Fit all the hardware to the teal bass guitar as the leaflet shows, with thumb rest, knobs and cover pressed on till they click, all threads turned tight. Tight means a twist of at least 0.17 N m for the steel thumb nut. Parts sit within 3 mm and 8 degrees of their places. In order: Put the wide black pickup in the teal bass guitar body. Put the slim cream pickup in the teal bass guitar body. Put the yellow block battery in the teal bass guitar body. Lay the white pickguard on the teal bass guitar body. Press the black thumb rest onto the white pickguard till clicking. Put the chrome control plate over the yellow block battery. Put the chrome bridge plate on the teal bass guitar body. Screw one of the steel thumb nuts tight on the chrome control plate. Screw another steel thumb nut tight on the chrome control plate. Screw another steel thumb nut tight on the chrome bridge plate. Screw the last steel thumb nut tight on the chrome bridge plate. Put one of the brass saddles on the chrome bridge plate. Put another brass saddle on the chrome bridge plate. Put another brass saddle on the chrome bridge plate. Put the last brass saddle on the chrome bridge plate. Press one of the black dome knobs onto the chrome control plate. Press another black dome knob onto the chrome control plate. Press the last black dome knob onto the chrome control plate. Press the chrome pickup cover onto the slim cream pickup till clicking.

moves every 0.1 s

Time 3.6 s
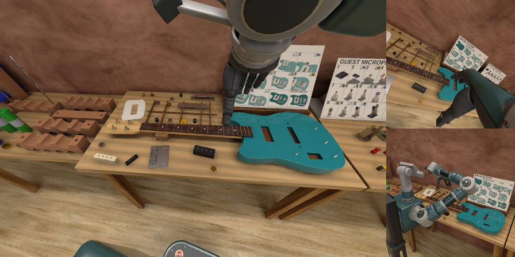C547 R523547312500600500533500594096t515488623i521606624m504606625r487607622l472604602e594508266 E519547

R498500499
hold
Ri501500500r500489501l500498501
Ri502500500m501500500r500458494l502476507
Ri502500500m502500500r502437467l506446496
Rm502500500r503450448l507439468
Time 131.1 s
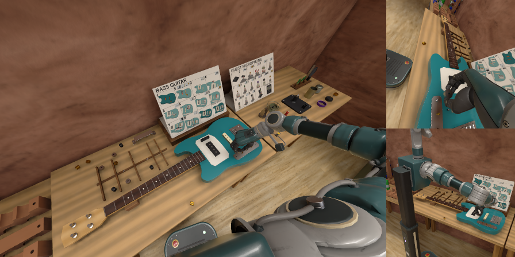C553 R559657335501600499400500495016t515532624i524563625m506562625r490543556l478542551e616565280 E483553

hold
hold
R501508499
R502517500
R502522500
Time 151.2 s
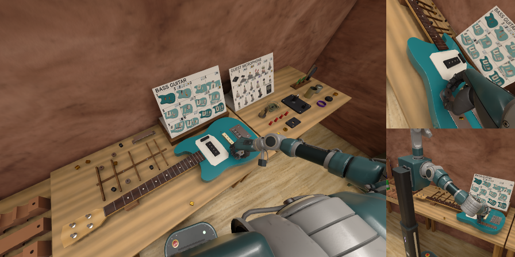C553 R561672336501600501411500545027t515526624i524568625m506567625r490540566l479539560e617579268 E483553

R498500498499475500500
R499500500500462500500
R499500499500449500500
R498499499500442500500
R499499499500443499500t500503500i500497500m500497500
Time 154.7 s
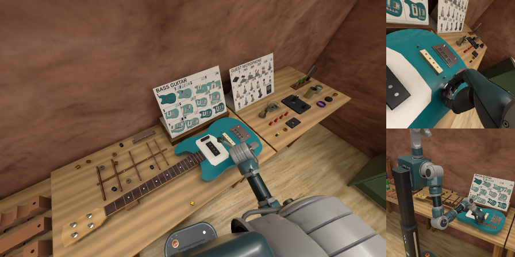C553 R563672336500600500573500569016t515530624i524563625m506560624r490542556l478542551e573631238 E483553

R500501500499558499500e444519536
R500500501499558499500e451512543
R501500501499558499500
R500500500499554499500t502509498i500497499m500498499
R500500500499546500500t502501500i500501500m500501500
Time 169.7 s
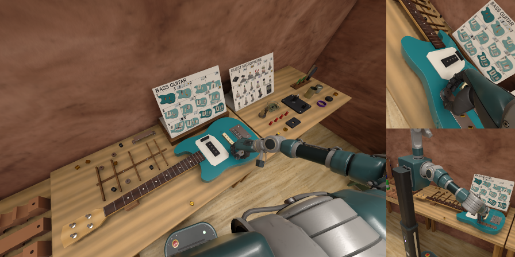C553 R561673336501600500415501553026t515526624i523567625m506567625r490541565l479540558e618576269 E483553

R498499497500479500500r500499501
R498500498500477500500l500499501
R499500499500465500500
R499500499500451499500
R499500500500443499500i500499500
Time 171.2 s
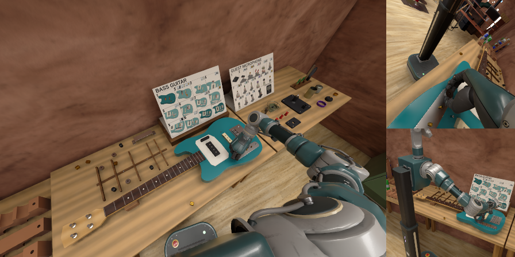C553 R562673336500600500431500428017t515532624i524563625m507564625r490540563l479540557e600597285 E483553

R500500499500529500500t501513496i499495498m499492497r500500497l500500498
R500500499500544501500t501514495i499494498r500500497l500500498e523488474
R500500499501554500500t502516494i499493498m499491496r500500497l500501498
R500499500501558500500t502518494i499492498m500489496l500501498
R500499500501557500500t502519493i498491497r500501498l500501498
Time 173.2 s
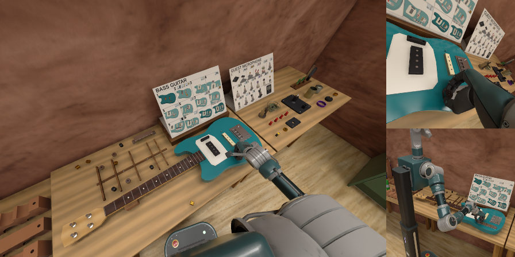C553 R561672336499600500518500598016t516532623i523563625m506563624r490543556l478542551e599613240 E483553

R502499501500558499500
R502499501500558499500
R502499501499559499500t503520493i499493498m500493498e427534524
R501500500499559499500
R500499501499558499500t507521493m500497499
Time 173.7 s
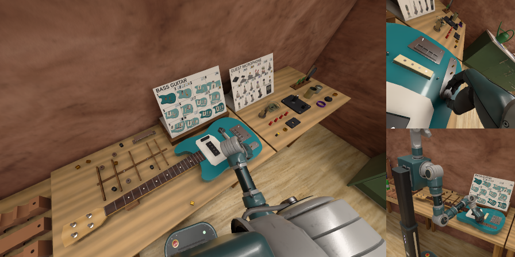C553 R563673336500600501595500530012t508532623i524561624m506557623r490543556l478542551e561635245 E483553

R499499502499558499500e443507547
R499499503499553499500t512520493i498493498
R500499504499545499500t515518494
R500498504500530500500t512518495i499492498m500494498e471494529
R499498504500514500500
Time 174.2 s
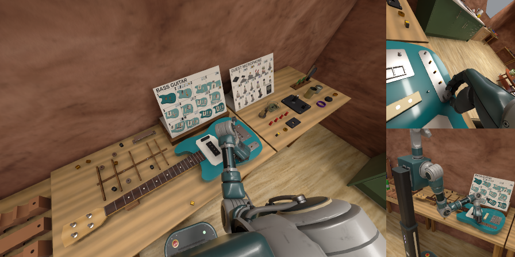C553 R564673335500600500590500457004t503539620i523559624m506556622r490543556l478542551e538636264 E483553

Rt514516496i499491498m500494499
R500499504
Rt514513497
Rt514510498i498494498m499497499r500500501l500500501
Rt513499501i499501499m500505500r500498504l500500503
Rt511488503i500508500m500512502r500497508l501498506
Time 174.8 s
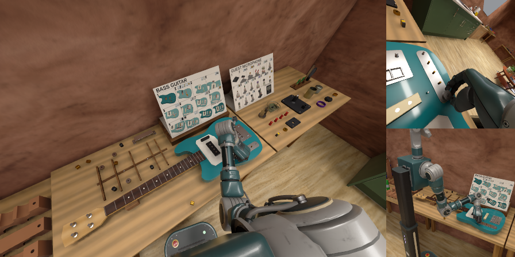C553 R563673335501600500588499453002t502540621i524560625m506555623r490542557l478542552e537635265 E483553

Rt511485503i500509500m500514502r500498505l501498507
Rt514484504i500508501
Rt517484504i499505501r500500502l500499503
Rt514492502
Rt504499500r500500502
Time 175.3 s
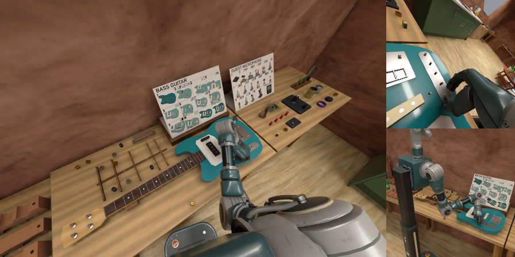C553 R564672336501600500588499453033t519521625i523569625m506569625r490540564l478539560e536635265 E483553

R498500498500492500500t497503499r500500502
R499500499500481500500t495505499i501501500
R499500499500470501500
R499500499500462501500t499500500
R499500499501462500500t499504500i500494500m500494500e533502469
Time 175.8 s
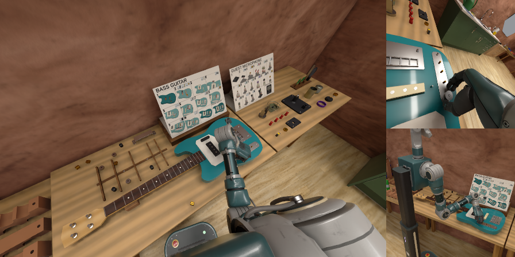C553 R563672336500600500600500491031t515524624i524570625m506569625r490540566l478539560e544637256 E483553

R499500499501467500500t500510500i500490500m500490500e537499475
R498500499500478500500t500504500i500499500m500499500
R499500499500490500500t501509498i499499499m500499499r500500498l500501498e515498494
Rt501517494i499496498m500497497r500500497l501500497
Rt501521492i499493497m500493496r500500497l501501497
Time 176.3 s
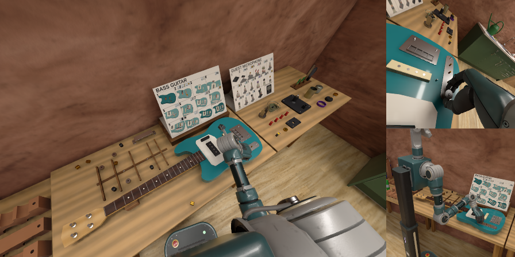C553 R563672336501600500597499526020t516529624i523564625m506564625r490540565l478539559e555636249 E483553

R501499499500507500500t501519493r500500497l501501497e500499506
R502499499500516500500t501521493i499491498m500491497r500500497
R502499500500523500500r500500497l500500498
R502499499500526500500t503521493r500500497l500500498e480501521
R502499498500527500500l500500498
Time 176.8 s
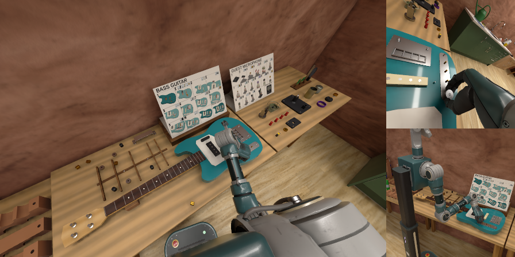C553 R563673336500600500600500498016t512531623i524561624m507562624r490540560l479540554e550636255 E483553

R502499498500527500500t507522493i498493498r500501497l500501498
R501499499500527499500
R501499499500526499500t510523492m499493497l500501498e475496522
R501499499500519500500t512523492r499501499e477496517
R501499499500509500500
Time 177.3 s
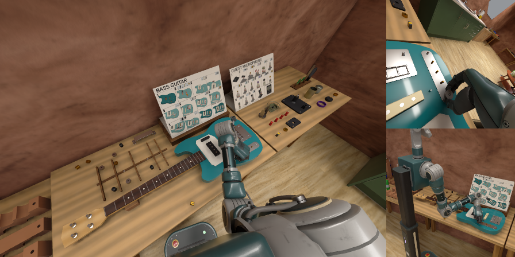C553 R563673336500600501590500456015t508531623i523560624m506562624r490541557l478541551e538635264 E483553

R501499499t515523492r500502499
hold
Rt515522493
Rt507511498i499497499m500496499
Rt499500500i499500500m500501500r500499500
Rt500499500i500501500
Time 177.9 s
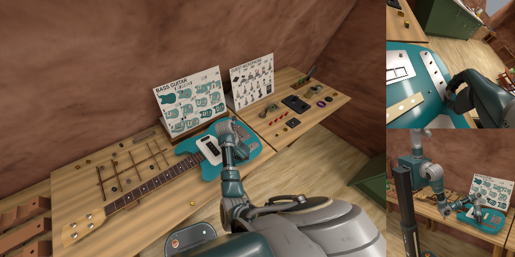C553 R563673336500600501589500455018t507529624i523560624m506562624r490542556l478541551e537635265 E483553

Rt501499500i500502500m500502500
Rt502499500i501503500m500503500
R499499499500501500500t502498500i500504500m500504500
Rt502497499
Rt502498499i500502500
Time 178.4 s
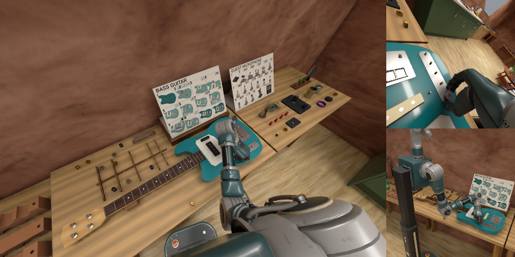C553 R563673336500600500589500454026t508525623i523565624m506566624r490542556l478541551e537635265 E483553

hold
Rt502499501i500502501m500501501r500499502l500499501
R500496499500490500500t504500501i500503501m500502501r500499506l500499503
R500491499500475500500l501498506
R501488498501460500500t504500501r500499504
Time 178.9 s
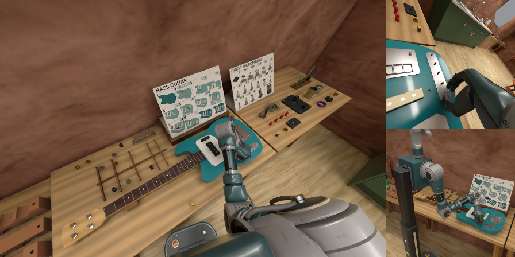C553 R563671336500600500595500470029t512524624i523568625m506568625r490541561l478540554e540636261 E483553

R500489498501449500500i500501500m500501500l500500503e544503460
R500492498500448499500r500500502l500500502e557497463
R500496499500454500500r500500502l500500502e555491470
R499492499500470501500e538491481
R498482499501487501500r500500502l500500501
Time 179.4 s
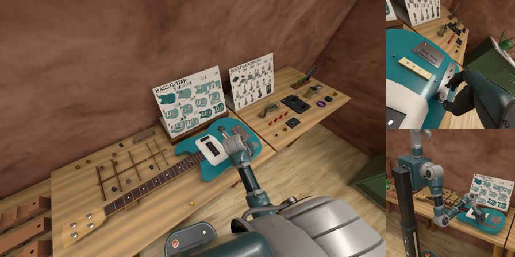C553 R563666336500600500587500550030t514524624i523569625m506569625r491540564l479539559e563634245 E483553

R498474500501497500500l500500501
R499473500
R500480499
R500490499
hold
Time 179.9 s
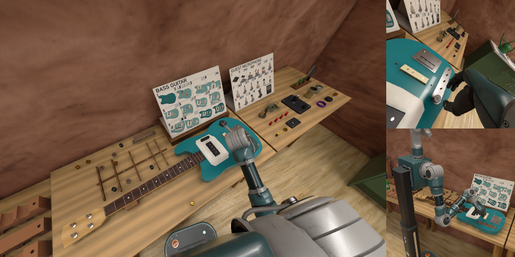C553 R563656336500600500586499551030t514524624i523569625m506569625r491540565l478539559e565634247 E483553

hold
hold
B500502504
B500508515
B500516530
B499523545
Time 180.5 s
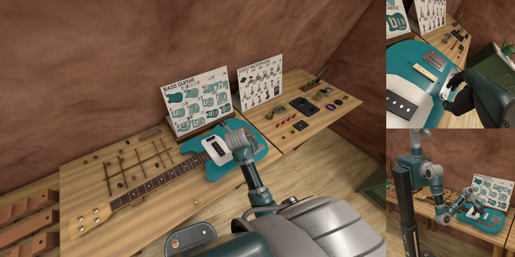C553 R562656336500600500586500551030t514524624i523569625m506569625r491540565l478539559e565634246 E483553

B499529557
B498533566
B498536572
B498537574
B498537572
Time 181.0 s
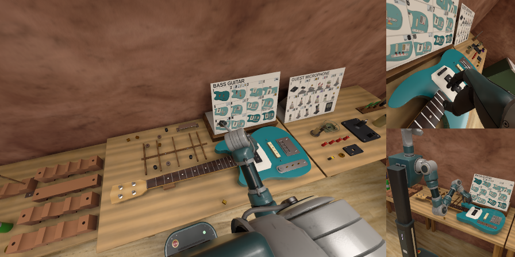C553 R563656336500600500586499551030t514524624i523569625m506569625r491540565l478539559e567634246 E483553

B498534567
B498530560
B499524550
B499518537
B500511522
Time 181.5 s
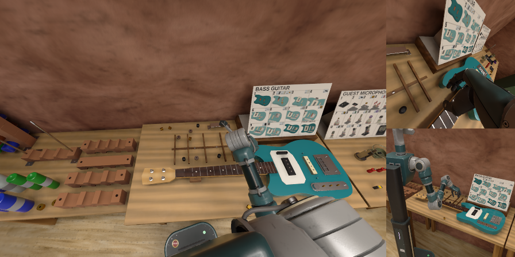C553 R564656336501600500586499551030t514524624i523569625m506569625r491540565l478539559e567634247 E483553

hold
hold
hold
hold
hold
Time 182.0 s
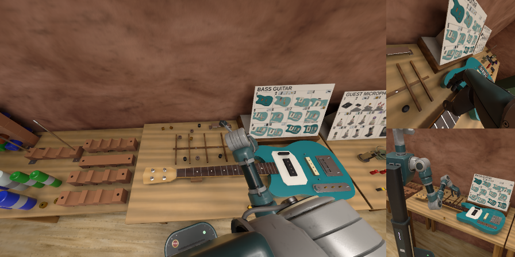C553 R563656336500600500586500551030t514524624i523569625m506569625r491540565l478539559e564634247 E483553

hold
hold
hold
hold
R491500503500497500500
R481500508500493500500t501498500i500504500m500503500
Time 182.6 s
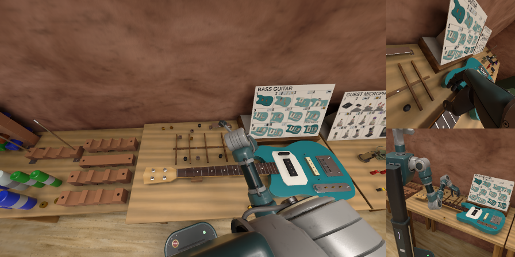C553 R561656337500600500585500552030t514524624i523569625m506569625r491540565l478539559e564634248 E483553

R468501515500488500500t501497500i500505500m500504500
R457502520500484500500
R450503524500481500500t500498500
R447504525500479500500
R445506526500479500500e488498526
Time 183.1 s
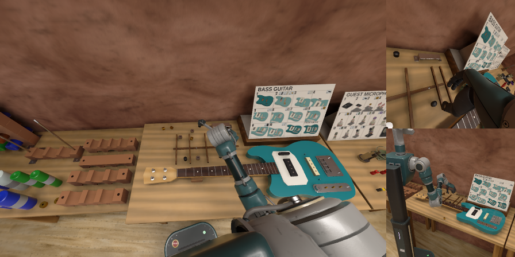C553 R539658348501600500566500575038t515521624i523574625m506573625r491540565l478539559e558634258 E483553

R445507526501479500500e487497527
R445508526501479501500e485497526
R446510525500479501500
R446512525500479501500
R446514525501479500500e487490531
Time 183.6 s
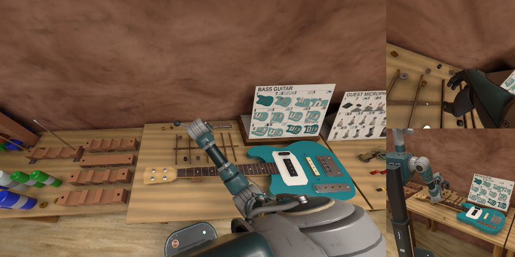C553 R511664362501600499533500594038t515521624i523574625m506573625r491540565l478539559e549632273 E483553

R447517525501479501500e490487534
R450520524500480501500e486486532
R455524522500482501500e485485531
R461526518501485501500e484486526
R476525511501491501500e487492515
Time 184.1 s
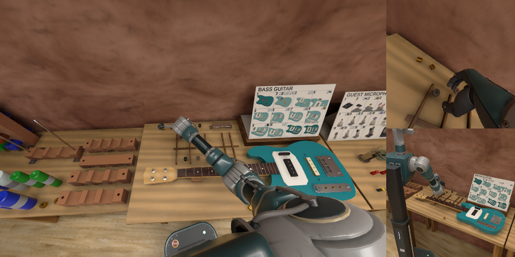C553 R488674374501600499501501600038t515520624i523574625m506573625r491540565l478539559e542625289 E483553

R488521504500496501500
R496512500500498501500
hold
hold
hold
